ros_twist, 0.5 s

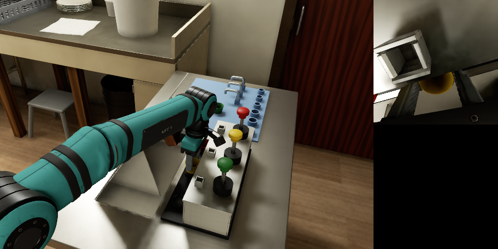R 732 -194 65, 0 3 -100, -99 10 0, 48. Base. Camera 9 -382 748, 78 23 -58, 31 -95 3

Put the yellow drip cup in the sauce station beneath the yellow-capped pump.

twist: {linear: {x: 0.000, y: -0.001, z: -0.031}, angular: {x: 0.00, y: 0.00, z: 0.00}}
gripper: {position: 0.042}
cmd_vel: {linear: {x: 0.000, y: 0.000}, angular: {z: 0.000}}
